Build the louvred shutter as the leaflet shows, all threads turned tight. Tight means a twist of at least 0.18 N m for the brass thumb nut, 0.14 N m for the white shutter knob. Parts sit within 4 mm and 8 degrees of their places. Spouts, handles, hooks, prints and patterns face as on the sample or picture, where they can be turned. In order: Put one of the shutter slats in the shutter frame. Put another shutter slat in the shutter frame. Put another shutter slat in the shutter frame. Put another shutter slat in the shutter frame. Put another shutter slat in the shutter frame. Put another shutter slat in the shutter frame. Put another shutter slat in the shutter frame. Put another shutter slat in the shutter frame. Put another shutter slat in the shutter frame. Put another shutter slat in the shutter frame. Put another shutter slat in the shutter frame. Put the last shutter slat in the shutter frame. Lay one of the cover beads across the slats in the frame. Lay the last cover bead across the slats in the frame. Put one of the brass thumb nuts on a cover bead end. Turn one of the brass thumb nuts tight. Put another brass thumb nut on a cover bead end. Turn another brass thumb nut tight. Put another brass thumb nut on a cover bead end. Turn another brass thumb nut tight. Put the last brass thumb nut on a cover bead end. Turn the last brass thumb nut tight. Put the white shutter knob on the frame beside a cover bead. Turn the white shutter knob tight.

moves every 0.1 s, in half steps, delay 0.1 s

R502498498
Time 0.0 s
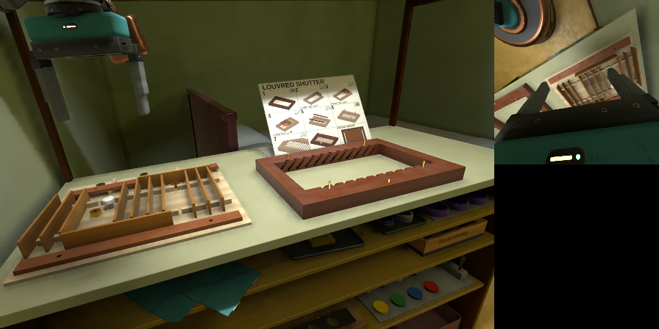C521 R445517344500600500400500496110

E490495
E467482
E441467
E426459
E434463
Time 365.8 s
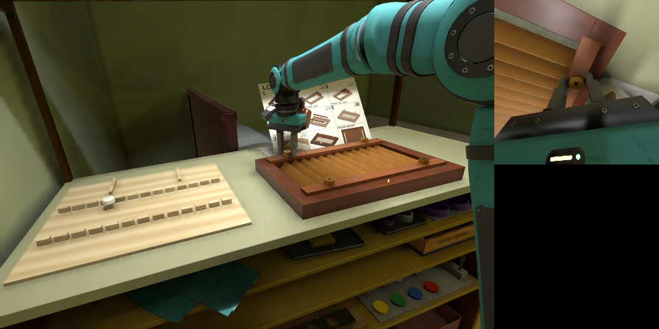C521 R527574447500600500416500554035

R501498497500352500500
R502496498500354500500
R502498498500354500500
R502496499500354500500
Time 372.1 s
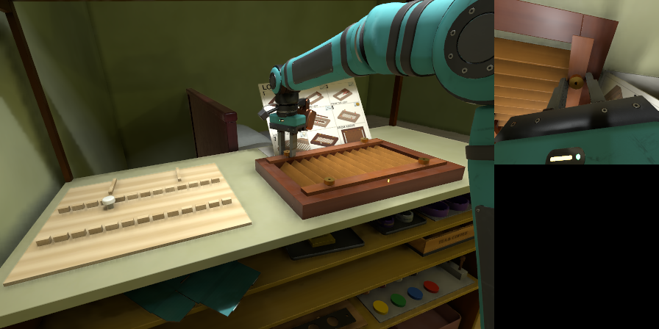C521 R528574447500600500428500570035

R502498499501352502500
R501498497501352502500
R502498498500354500500
R502498498500354500500
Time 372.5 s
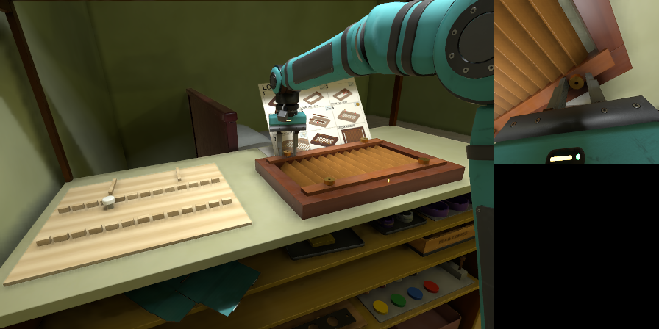C521 R528574447500600500400500496035

R502496499500354500500
R501496498500354500500
R501496498500354500500
R500498497500354500500
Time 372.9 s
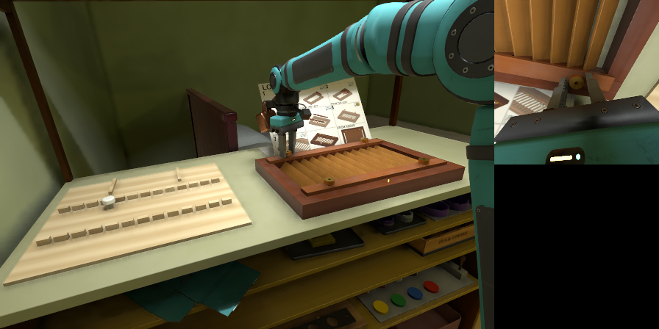C521 R528574447500600500434500425035

R502498499500352500500
R501498497500352500500
R502498498500352500500
R502496498500354500500
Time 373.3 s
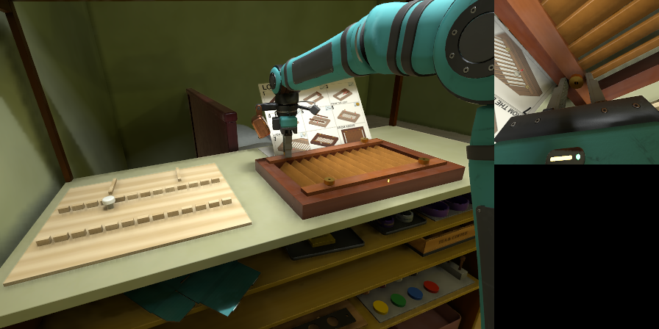C521 R528574447500600500509500400035

R502496499500354500500
R501496498500354500500
R501498498500354500500
R502498499500360500500
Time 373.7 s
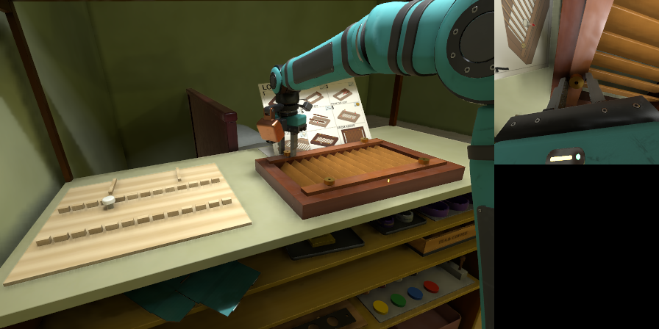C521 R528574447500600501578500437035

R502498499500398500500
R501498498500442500500
hold
hold
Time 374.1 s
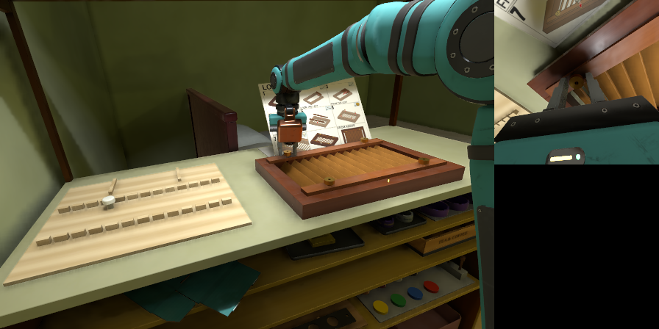C521 R528574447500600500600500495035

hold
hold
R502496500500544500486
R502496500500590500500
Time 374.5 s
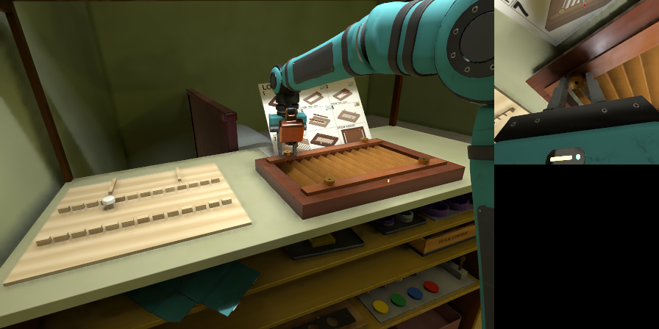C521 R528574447500600500600500497035

R502498498500628500500
R502498498500642500500
R501498497500646500500
R501498497500648500496
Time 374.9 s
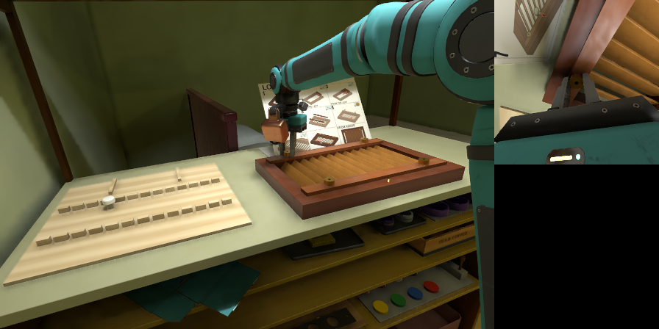C521 R528574447500600500578500437024

R501498499500648500500
R501498498500646500500
R501498498502646501500
R502498498502646502500
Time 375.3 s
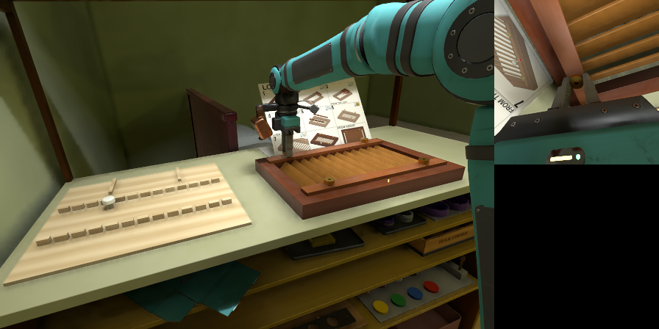C521 R528575447501600500508500400024

R502498498502648502500
R502498498500648502500
R501498497500648500500
R500498497500646500500
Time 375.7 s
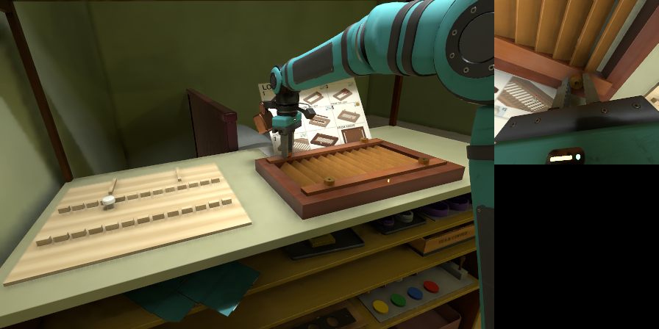C521 R528575447500600500433500425024

R501498499500646500500
R501498498500646500500
R501498498500648500500
R500498498500648500500
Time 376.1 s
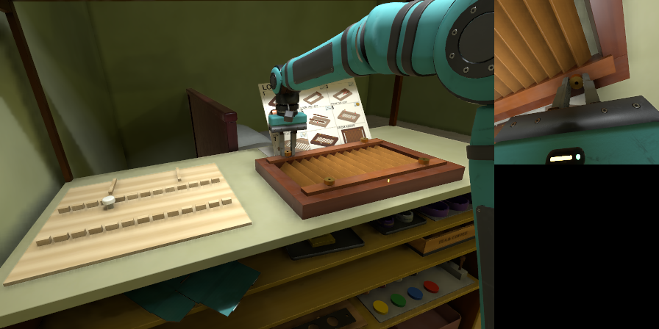C521 R528575447500600500400500496024

R502498498500648500500
R501498498500646500500
R501498497500646500500
R500498497500646500500
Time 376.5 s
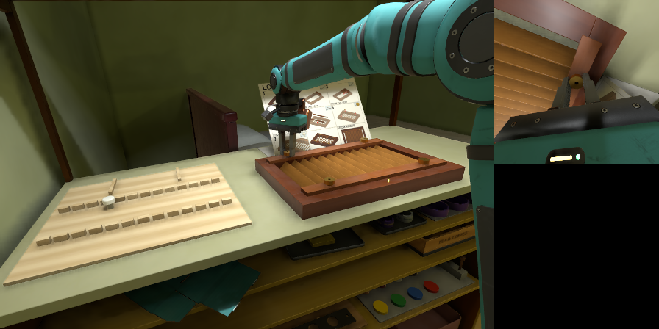C521 R528575447500600500429500570024

R500498497500648500500
R501498498500648500500
R501498498500648500500
R500498498500646500500
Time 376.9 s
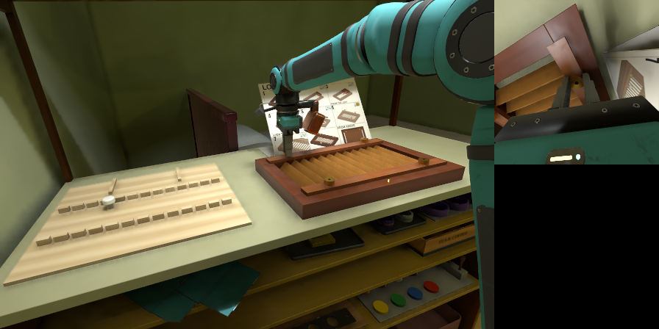C521 R528575447500600500501500600024

R500498498500646500500
R501498497500632500500
R501498497500558500500
R500498497500470500511
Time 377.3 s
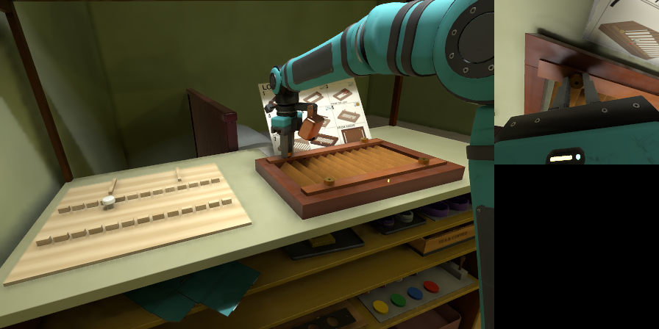C521 R528575447501600500571500571024

R501498499499398501500
R501496499500366500500
R502496499500356500500
R501496497500354500500
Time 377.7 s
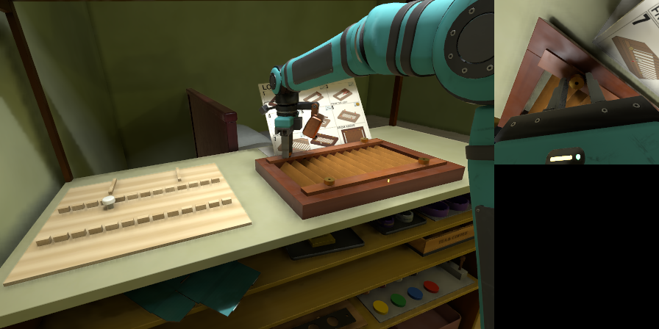C521 R528575447500600500531500595035

R502498498500354500500
R502498498500354500500
R502498498500354500500
R501496498500354500500
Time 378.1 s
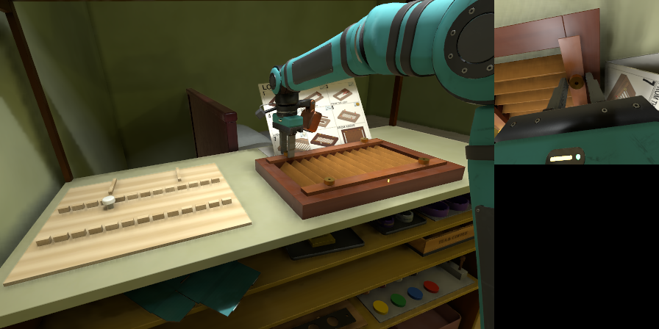C521 R528575447500600500453500588035

R501496498500354500500
R501498499501354501500
R502498499501354502500
R501498497501354502500
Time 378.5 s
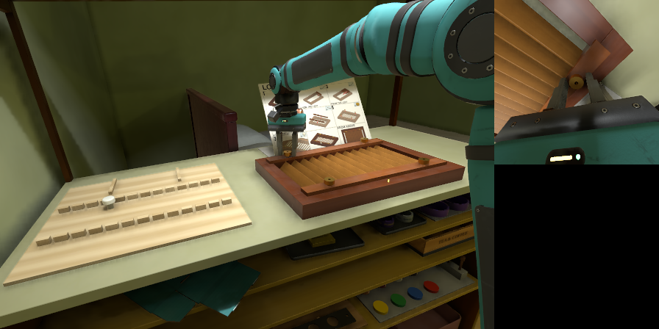C521 R528575447500600500404500527035

R502496498500354500500
R502496498500354500500
R502496498500354500500
R501498498500354500500
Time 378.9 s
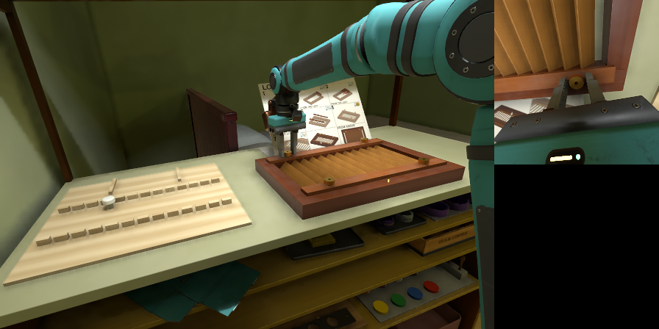C521 R528575447500600500414500450035

R501498498500354500500
R500498497500354500500
R502498499500354500500
R501498497500354500500
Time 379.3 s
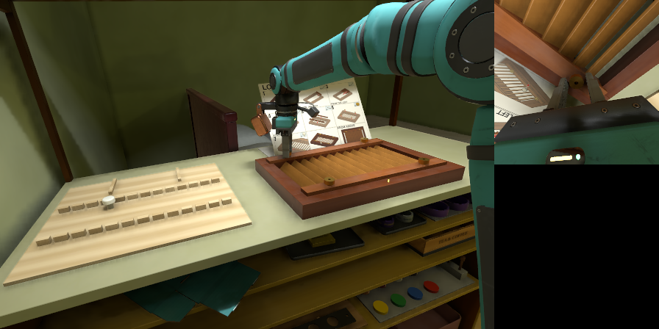C521 R528575447500600500476500403035

R502498498500354500500
R502496498500354500500
R502496499500354500500
R501496498498354499500
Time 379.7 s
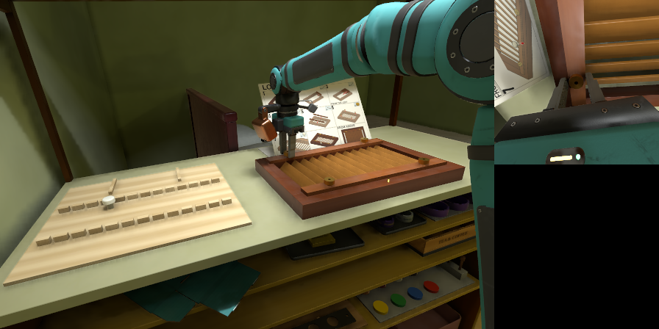C521 R528575447500600501554500416035

R501498498498354499500
R502498499500368500486
R502498499500442500500
R501498497500526500500
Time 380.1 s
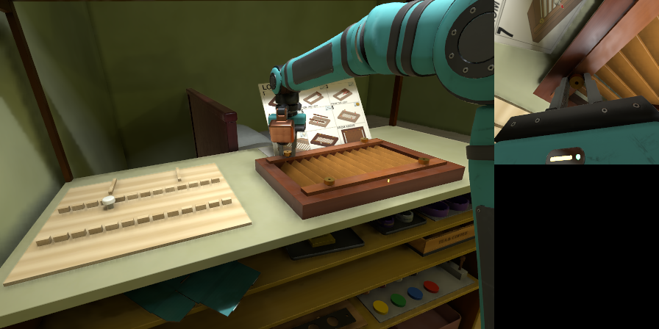C521 R528575447500600500597500477025

R502496498500596500500
R501496498500626500500
R501496497500636500494
R501496497500638500500
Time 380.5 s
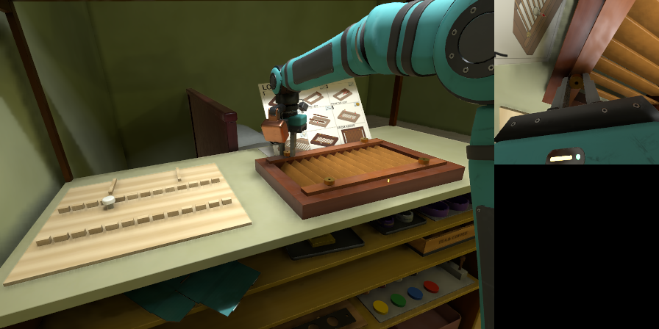C521 R528575447500600500578500438025

R501496499500638500500
R501496498500636500500
R501496498500636500500
R500496498500636500500
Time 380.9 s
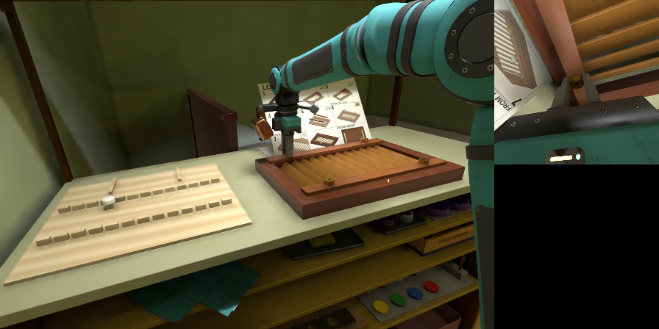C521 R528575447500600500514500401025

R502498498500638500500
R502498498500638500500
R501498497500638500500
R501496497500638500500
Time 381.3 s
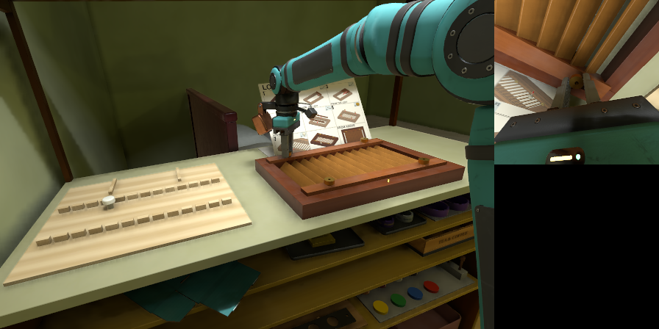C521 R528575447500600500442500418025

R500498497500638500500
R502498497500630500500
R502496496500596500500
hold
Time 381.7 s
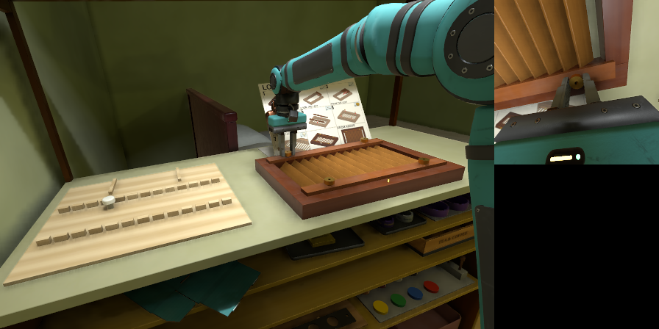C521 R528575447500600500402500479025

hold
hold
hold
hold
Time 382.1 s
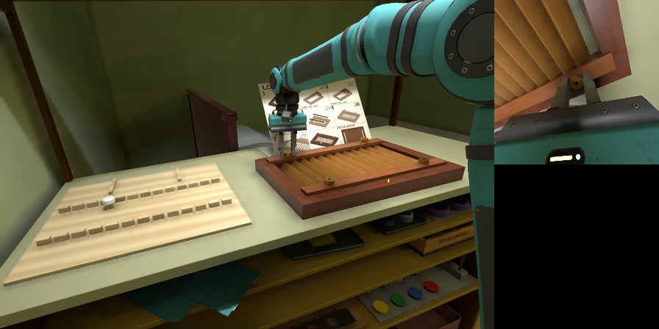C521 R528575447500600500400500494025

R500496496500518500490
R500496496500536500500
R500496496500552500500
R502498498500558500500
R502498498500558500500
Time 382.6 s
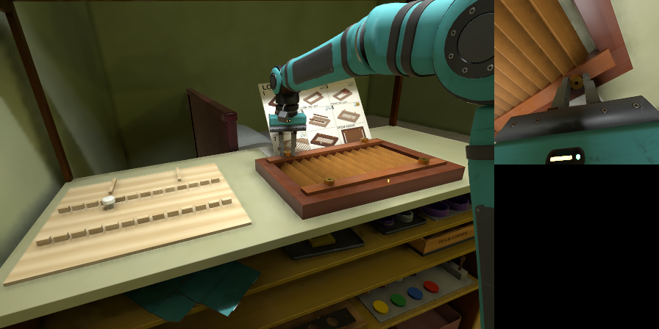C521 R528575447500600500400500509025

R502496498500560500500
R501496498500558500500
R501496497500560500500
R501496497500560500500
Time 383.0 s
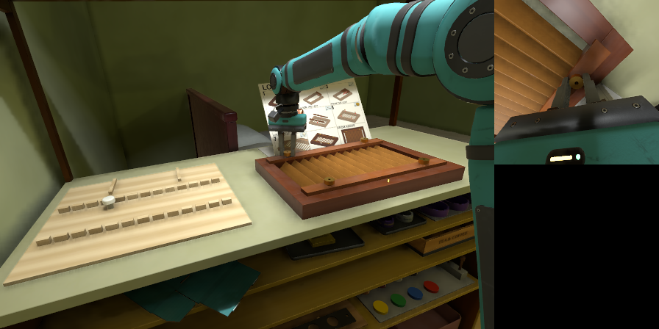C521 R528575447500600500409500541025

R501496497500560500500
R501496497500560500500
R500498497500558500500
R500498497500560500500
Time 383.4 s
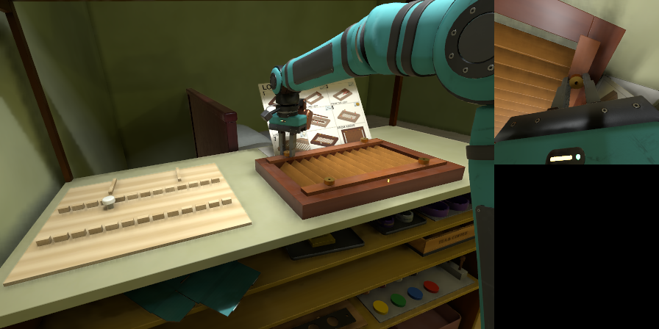C521 R528575447500600500427500568025

R500498497500558500500
R501498498500548500500
R501498498500486500500
hold
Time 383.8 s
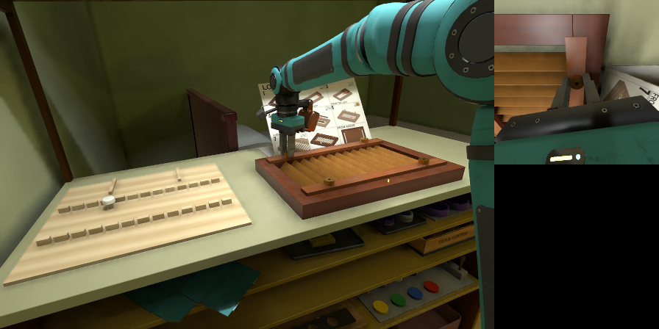C521 R527575447500600500452500588025

hold
hold
hold
R501498498500516500500
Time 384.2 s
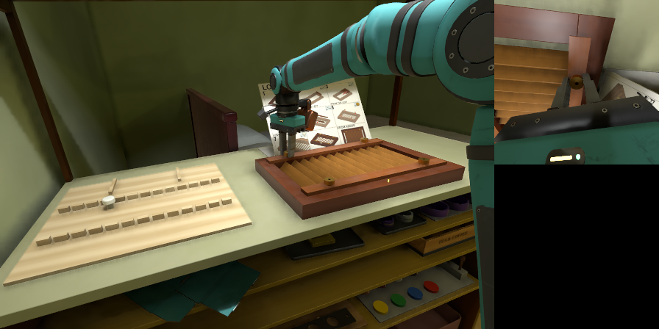C521 R527575447500600500441500581025

R501498498500528500500
R501498498500530500500
hold
hold
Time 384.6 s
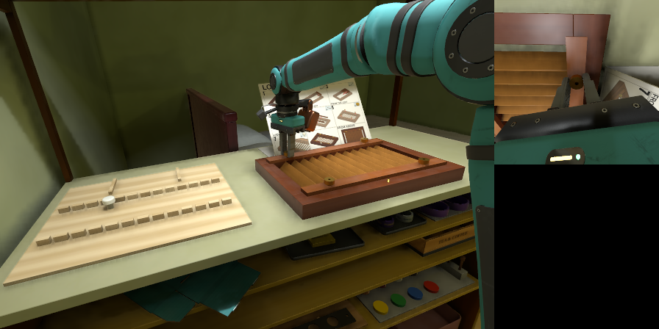C521 R527575447500600500450500586024

hold
hold
R503498499500514500500
R503498499500526500500
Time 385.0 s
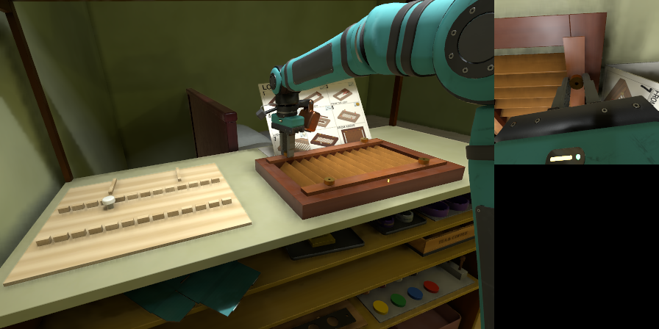C521 R527575447500600500453500588024

R503498499500528500500
hold
hold
hold
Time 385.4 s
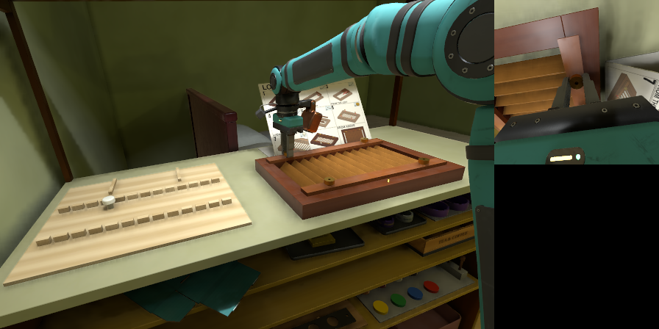C521 R528575447500600500464500593023

hold
R501498498500512500500
R501498498500520500500
R501498498500522500500
hold
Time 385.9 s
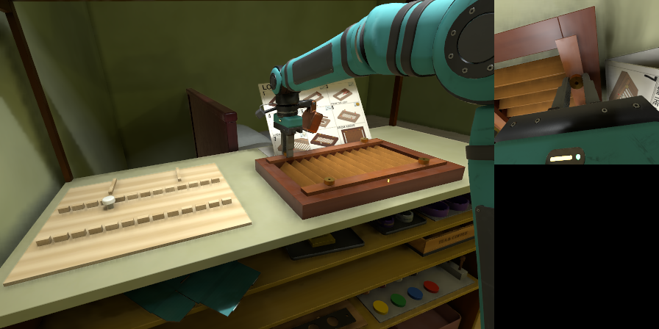C521 R528575447500600500470500595023

hold
hold
hold
R501498498500508500500
R501498498500516500500
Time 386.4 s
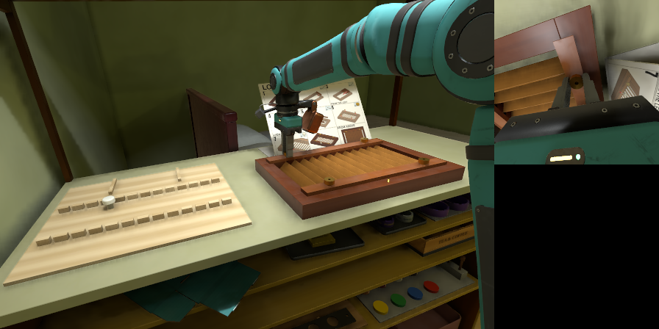C521 R528575447500600500474500597023

R501498498502516501500
hold
hold
hold
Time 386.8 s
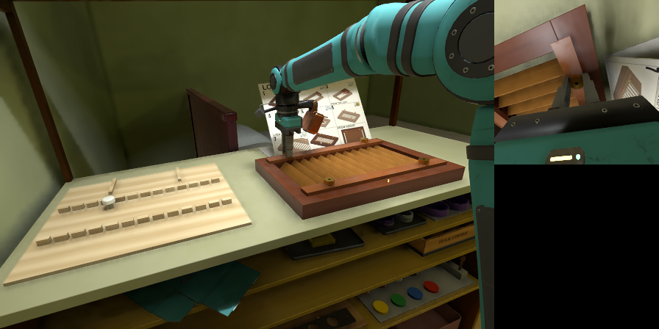C521 R528575447500600500480500598023

R500496498500502500500
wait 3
R500496498500518500500
R502496498500534500500
R502496498500550500500
R502496498500554500500
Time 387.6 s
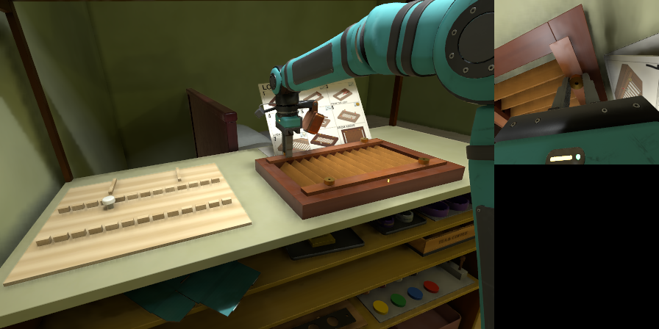C521 R528575447500600500487500599023

R502498498500556500500
R502498498500554502500
R502498498500546502500
R502498498500534500500
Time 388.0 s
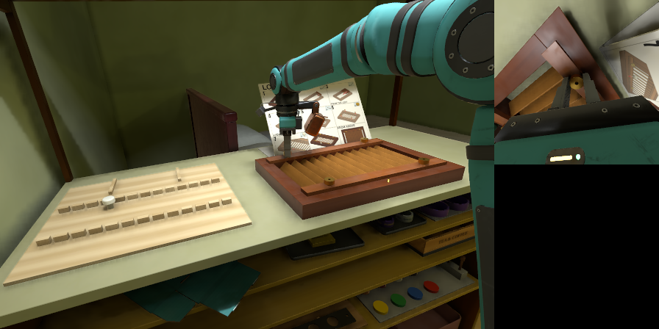C521 R528575447500600500516500599025

R502498498500524500500
R499498498500520500500
R499498498500520500500
R501498497500522500500
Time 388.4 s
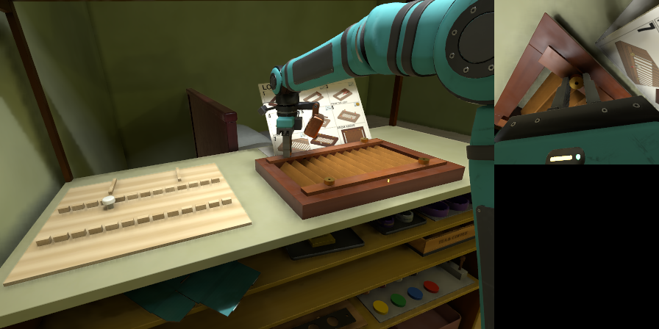C521 R528575447500600500532500595025

R501498497500530500500
R501498497500540500500
R501498497500548500500
R501496497500552500500
